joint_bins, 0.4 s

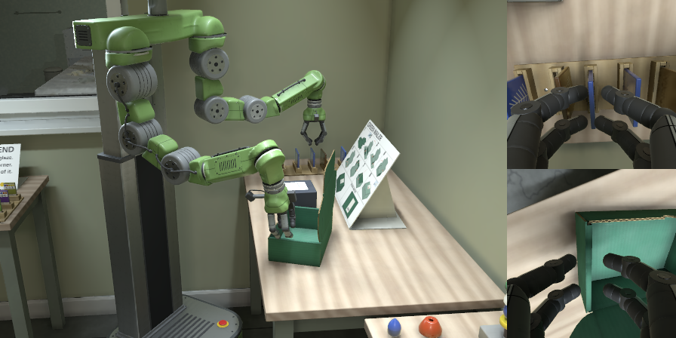R joints 2 6 49 57 70 -137 -50, 567 -135 893, 6 30 -95, -29 92 27, 27, tips 18 -23 146, 18 20 146, -18 20 146, -18 -20 146. L joints 61 0 69 42 58 -144 26, 309 607 919, 1 -1 -100, -86 -51 0, 13, tips 18 17 145, 18 -11 144, -18 -11 144, -18 11 144. Torso joints 707. Base. Camera 1237 -1398 1599, -49 80 -34, 86 52 -2

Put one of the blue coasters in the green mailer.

128 128 129 127 128 129 127 60 128 128 128 128 128 128 128 128 128 128 128 128 131 132 125 127 126 129 130 41 128 136 131 128 114 133 128 114 133 128 142 133 128 128 128 128
